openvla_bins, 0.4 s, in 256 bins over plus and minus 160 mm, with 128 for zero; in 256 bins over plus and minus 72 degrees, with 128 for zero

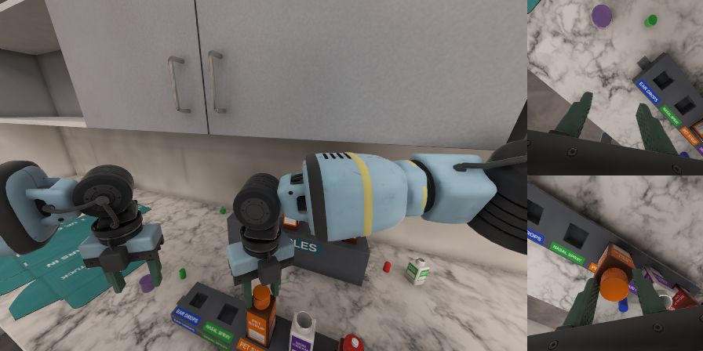R -4 234 348, 1 94 34, 92 -14 36, 45. L -256 218 360, 0 94 35, 98 -7 19, 59. Base. Camera 471, 0 -94 -34

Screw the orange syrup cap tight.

127 128 128 127 61 104 105 128 128 128 128 128 128 136 128 128 128
